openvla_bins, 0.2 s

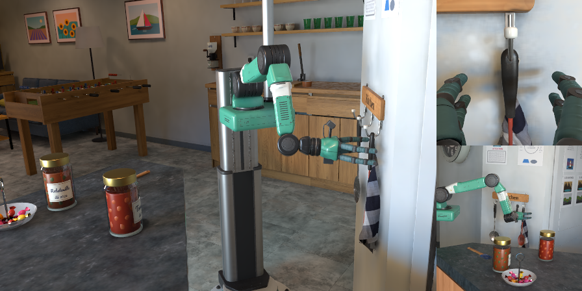R 477 16 1338, 99 7 -15, -17 26 -95, 125, tips 18 -70 147, 18 71 147, -18 71 147, -18 -72 147. Camera 484, -5 -96 -26

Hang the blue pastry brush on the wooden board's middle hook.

110 126 131 126 127 133 207 128 129 127 128 125 128 128 126 127 128 130 128
